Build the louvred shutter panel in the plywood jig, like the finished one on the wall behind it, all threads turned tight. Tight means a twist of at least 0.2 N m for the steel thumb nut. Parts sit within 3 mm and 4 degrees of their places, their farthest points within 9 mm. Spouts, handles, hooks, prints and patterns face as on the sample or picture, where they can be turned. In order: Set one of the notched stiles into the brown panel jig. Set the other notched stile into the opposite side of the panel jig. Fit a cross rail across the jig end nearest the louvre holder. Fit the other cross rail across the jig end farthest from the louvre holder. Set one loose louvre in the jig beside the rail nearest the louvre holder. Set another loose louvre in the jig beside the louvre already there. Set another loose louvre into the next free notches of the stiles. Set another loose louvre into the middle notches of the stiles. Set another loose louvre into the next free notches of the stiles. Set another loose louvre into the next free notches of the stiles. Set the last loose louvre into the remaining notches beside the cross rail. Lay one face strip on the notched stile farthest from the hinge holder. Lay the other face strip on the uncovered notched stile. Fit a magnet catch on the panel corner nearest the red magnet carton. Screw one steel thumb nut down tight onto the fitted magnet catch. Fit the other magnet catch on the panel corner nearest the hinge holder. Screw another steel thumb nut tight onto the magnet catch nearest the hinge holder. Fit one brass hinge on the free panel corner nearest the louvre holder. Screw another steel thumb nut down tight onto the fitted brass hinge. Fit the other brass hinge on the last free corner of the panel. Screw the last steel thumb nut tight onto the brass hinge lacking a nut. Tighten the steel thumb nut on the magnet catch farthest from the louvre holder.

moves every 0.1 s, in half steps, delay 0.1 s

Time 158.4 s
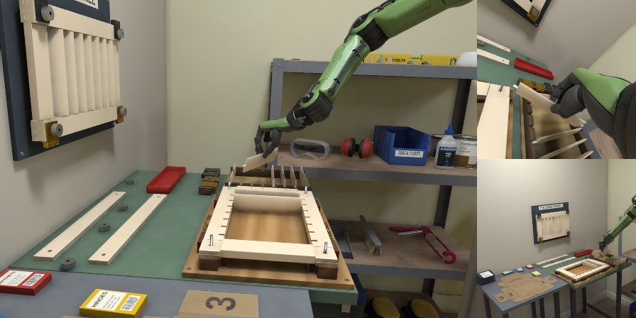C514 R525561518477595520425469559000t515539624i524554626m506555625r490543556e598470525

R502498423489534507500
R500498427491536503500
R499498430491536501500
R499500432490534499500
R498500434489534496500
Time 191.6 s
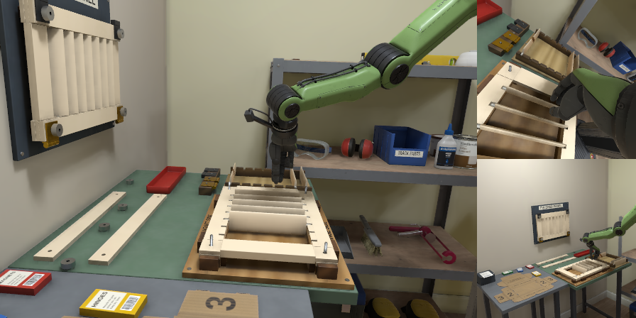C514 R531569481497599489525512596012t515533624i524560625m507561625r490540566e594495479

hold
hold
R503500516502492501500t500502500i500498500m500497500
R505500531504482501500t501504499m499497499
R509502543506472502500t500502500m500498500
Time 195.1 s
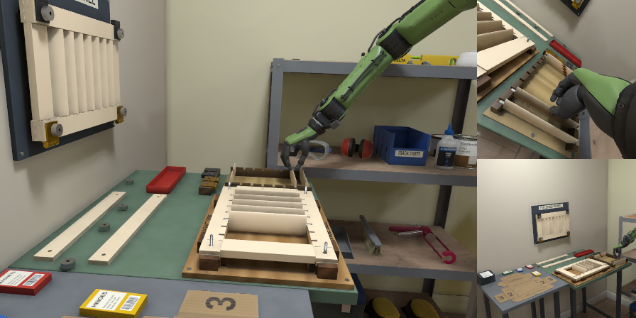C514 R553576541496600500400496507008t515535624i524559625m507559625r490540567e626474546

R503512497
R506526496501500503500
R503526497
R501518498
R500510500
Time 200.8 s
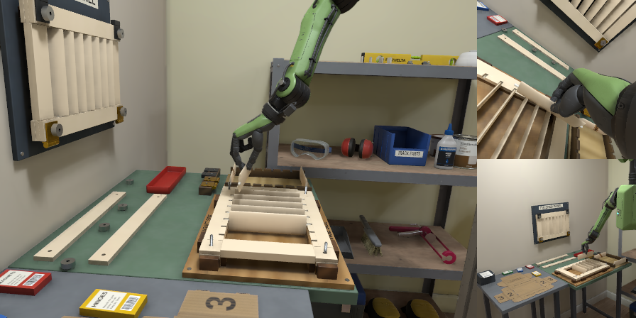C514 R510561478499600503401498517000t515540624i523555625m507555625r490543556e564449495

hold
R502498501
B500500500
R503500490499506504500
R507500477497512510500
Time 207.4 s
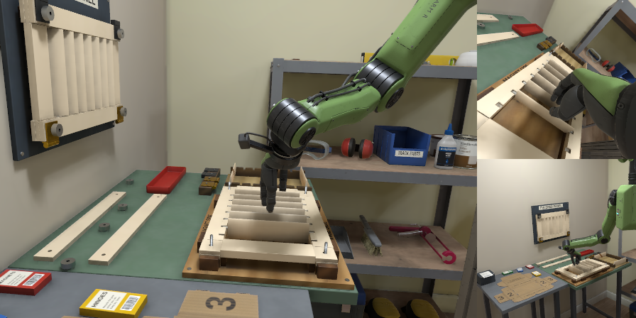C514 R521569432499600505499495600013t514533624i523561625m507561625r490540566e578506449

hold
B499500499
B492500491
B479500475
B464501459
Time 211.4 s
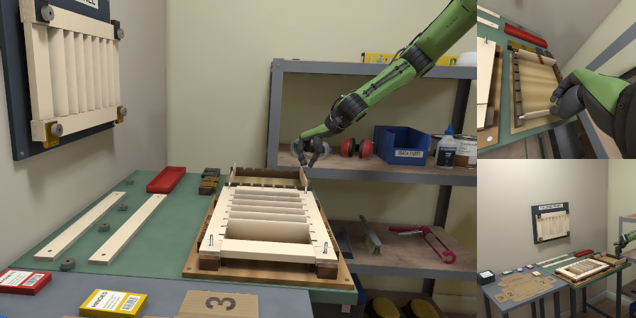C514 R561570531493600506424490564008t515535624i523558626m506559625r490540566e642487538

R495504522503462499500
R498508520501462498500
R498512518501464498500
R500516519500464500500
R504518520498464499500
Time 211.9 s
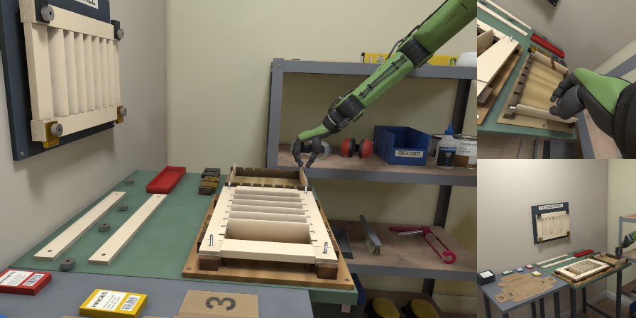C514 R560572536492600505406491534008t515535624i523558626m506559625r490540566e642480544

R507518519497464501500
R505514516497472501500
R505510512499480502500
R503506505499488502500
R502502501
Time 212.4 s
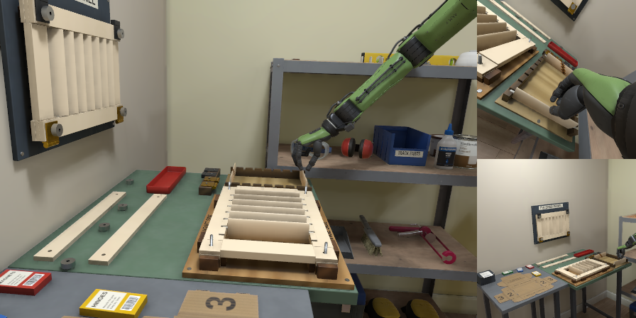C514 R562576541490599501401490508008t515535624i523558626m506559625r490540566e643480544

hold
hold
R501512496
R502526494499500502500
R501526496
R498518499
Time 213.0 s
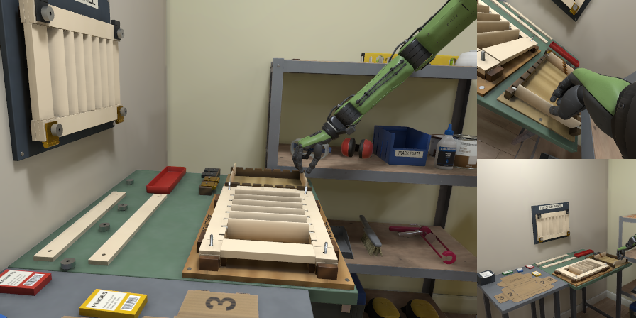C514 R562579540489599501401489507008t515535624i523558626m506559625r490540566e644483542

R498510499
R500504500500500500500
hold
hold
Rt500505500i500494499m500496500
hold
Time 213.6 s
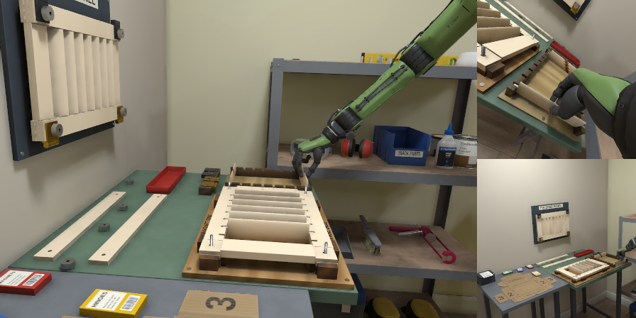C514 R562582540488599501401488507008t515535624i523558626m506559625r490540566e644486540

Rt500505500i500494500m500495500
Rt500499500i500500499m500495500
Rt500505498i499497499m500499499
Rt501514495i499494497m500497497r500500498
Rt502522492i498491497m500494496r500500497
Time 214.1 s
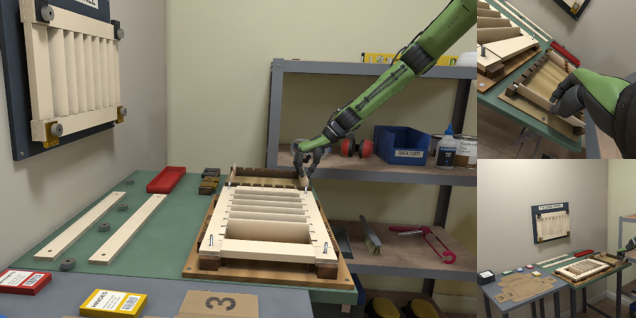C514 R562582540488599501401488507003t515536625i524554625m506554626r490540566e644486540

Rt502521492i498490496m500492496
Rr500500497
Rr500500497
hold
Rr500500497
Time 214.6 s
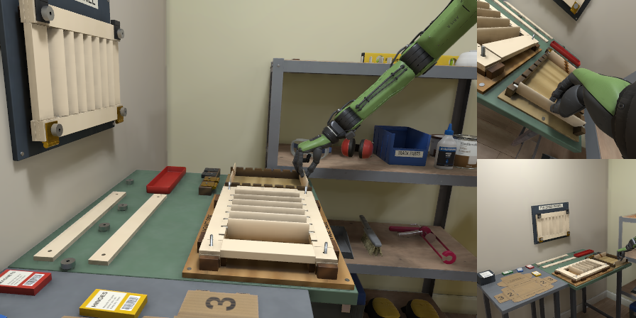C514 R562582540488599501401488507000t515539624i524554626m507554625r490540561e644486540

hold
R500494500
R501482498503500499500r500501498
R498466499506500496500
R498450499508500494500
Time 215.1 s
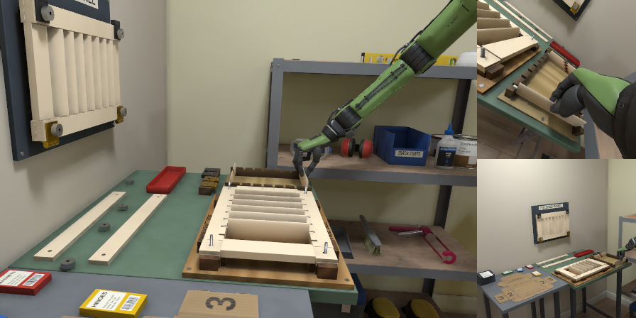C514 R562580540489599501401489507000t515539624i524554626m507554625r490541558e644484541

R493448496510508495500m499491496r500501499
R483456493507522498500
R481468494503532503500
R485480495501534504500
R490486499501534504500
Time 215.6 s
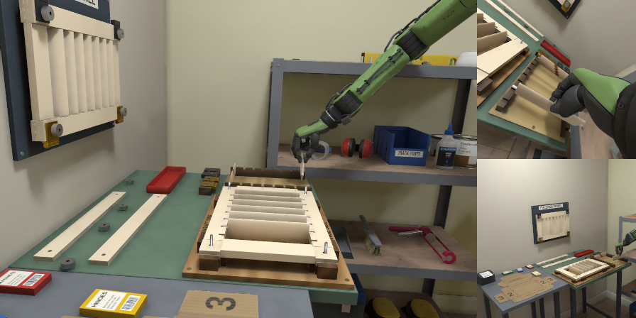C514 R559569539492599509403490521000t515539624i524554625m507555625r490542556e640474547

R492486499500536506500
R492486499500536506500
R492488499500536506500
R490488499500536506500
R490488499500536506500
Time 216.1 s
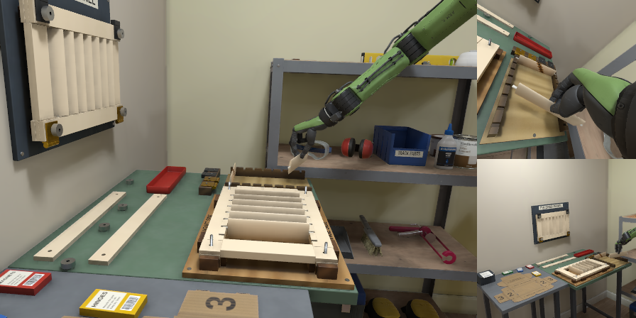C514 R556565539490599512416485552000t515539624i524554625m507555625r490542556e639478544

R489488501501534504500t503519492m498491495r500501499
R491488503501534504500
R491488503501536504500
R489490503501536504500
R489494503499536504500
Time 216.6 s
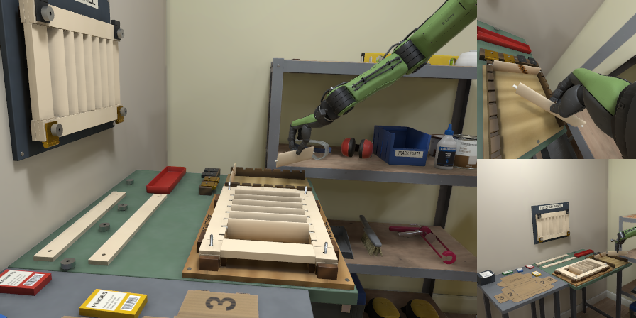C514 R554562540489598516438481577000t515539624i524554626m506554625r490543556e636485538

R491496501499536504500
R491496501499536502500
R491498501497536501500
R489498501497536501500
R489498501498536499500
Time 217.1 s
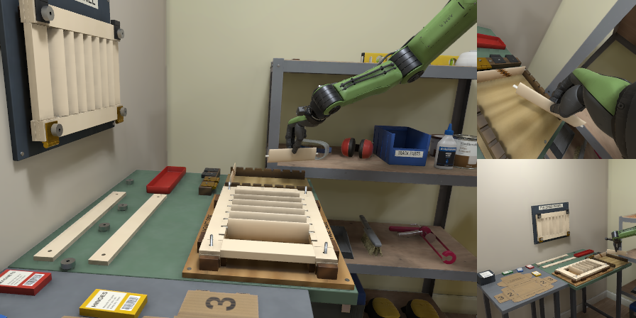C514 R551561540492598517468481593000t515539624i524554626m505554625r490543555e630492529

R489498501498534499500i497489496m500492496
R490498499496534499500
R490498499496536499500
R489498501496536501500
R489498501496536501500
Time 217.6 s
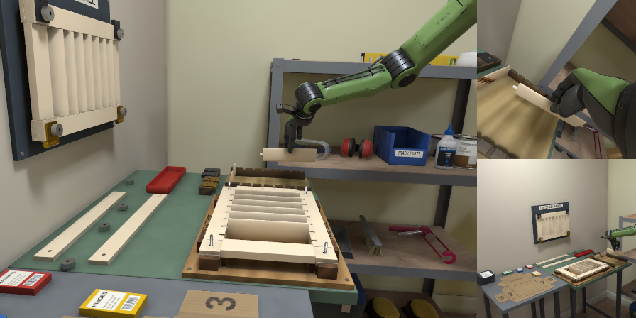C514 R548561540499599516501484599000t515539624i524554626m506554625r490543555e619495518

R490498499496536501500
R490498499496536501500
R492498498496534501500
R492498498495534503500
R493498496495536503500
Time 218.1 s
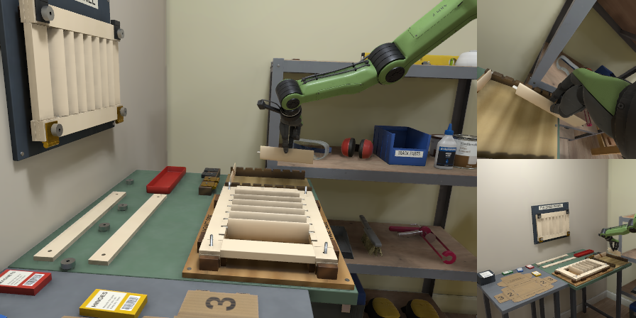C514 R545561540503599511534489593000t515539624i524554626m506554625r490543555e606492507

R495496496495532503500
R497496495495524503500
R499498496497514501500
hold
R502498501500502500500
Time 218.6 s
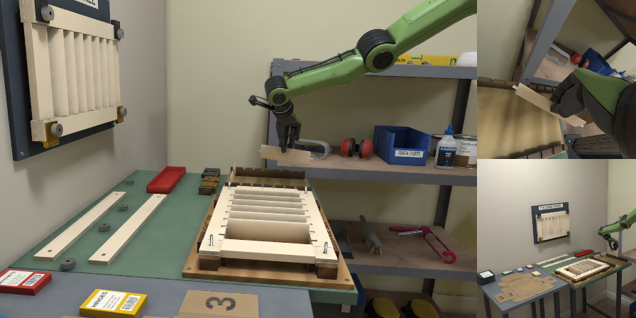C514 R544561538502600505557494582000t515539624i524554626m506554625r490543555e595484500

hold
hold
R500500500 B500500503
B500500512
B500500524
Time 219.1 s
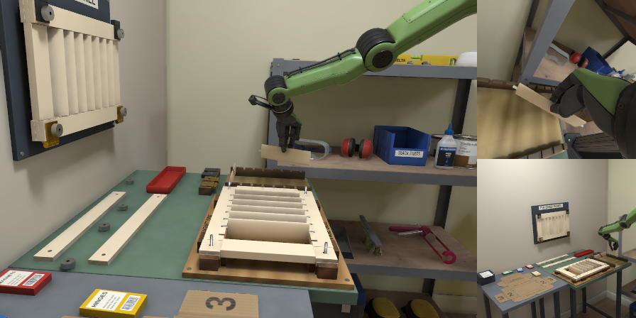C514 R544560538502600505557495582000t515539624i524554626m506554625r490543555e595484500

R499498496 B500500537
B500500548
R499500496 B500500557
Rt503519493i497488495 B500500565
R501500498500498500500 B500500571
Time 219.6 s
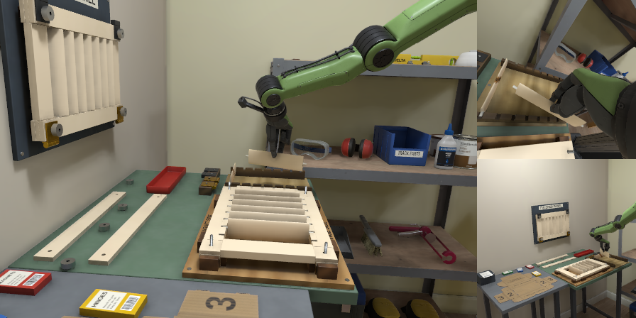C514 R532560515501600505544495589000t515539624i524554626m506554625r490543555e588484484

R501498498 B500500575
B500500576
B500500576
B500500574
B500500569
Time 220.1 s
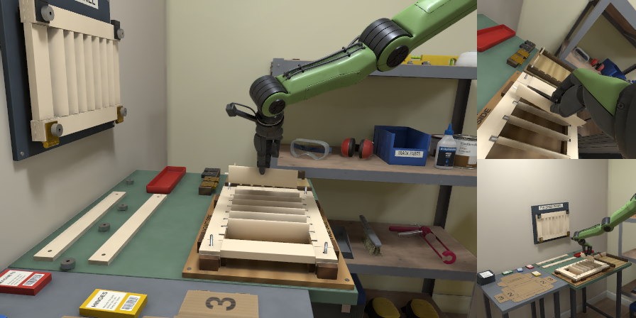C514 R520560466500600506517495598000t515539624i524554626m506554625r490543555e582484453

B500500562
B500500553
B500500544
R499500502 B500500533
B500500521
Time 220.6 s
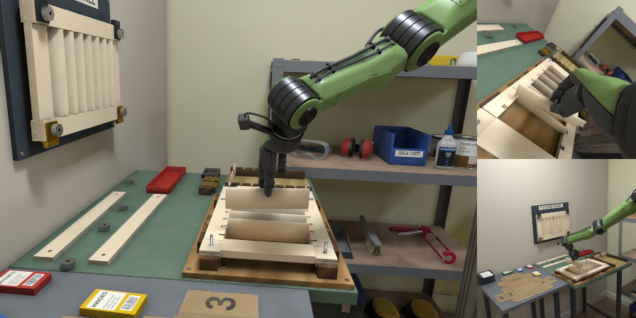C514 R520560427499600506495494600000t515539624i524554626m506554625r490543555e584484428

R499500502
R499500504500502500500
hold
hold
hold
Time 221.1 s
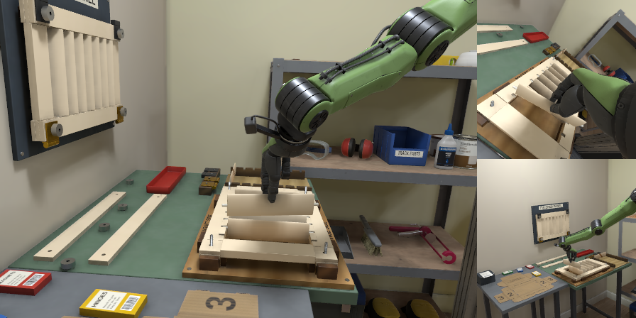C514 R521561421498600505492495600000t515539624i524554626m506554625r490543555e584484424

hold
R498454499504510499500
R494410498511518499500
R494392498511520499500
R503400499509518499500
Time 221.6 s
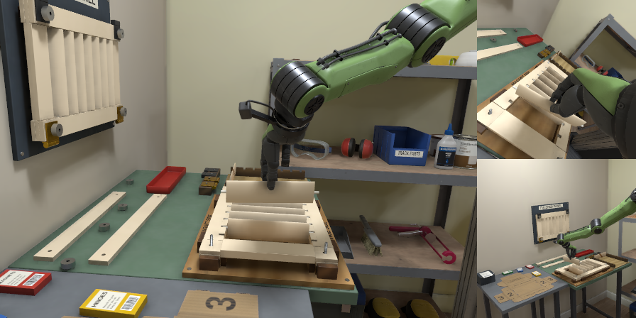C514 R520551421499600509499491600000t515539624i524554626m506554625r490543555e582482425

R503436499507512498500
R504478501503504499500
R502498501
hold
hold
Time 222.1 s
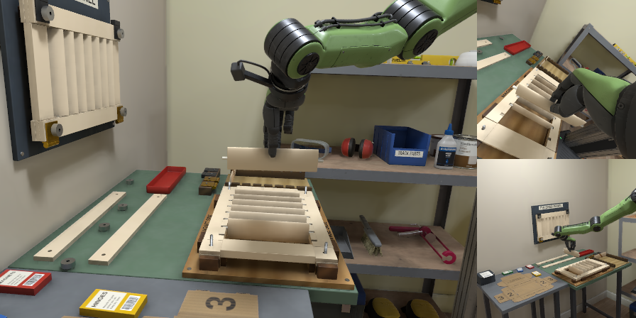C514 R520537421501599514507486599000t515539624i524554626m506554625r490543555e580479426

R502506501e500508500
R502520501e500520500
R500534500e500534500
R498544499e500542500
R498552499e501546498
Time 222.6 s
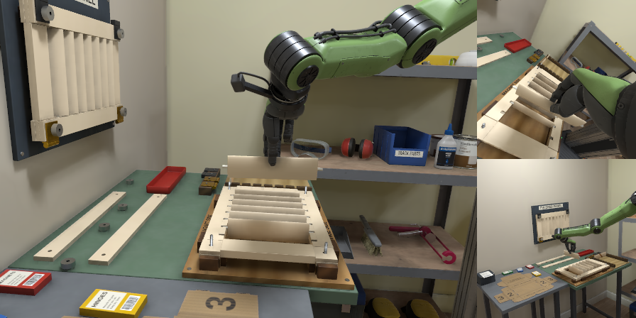C514 R520543421501599514507486599000t515539624i524554626m506554625r490543555e580483426

R500554500e501546498
R501550498e501546498
R501542498e500544500
R500542500e500544500
R500544500e500544500
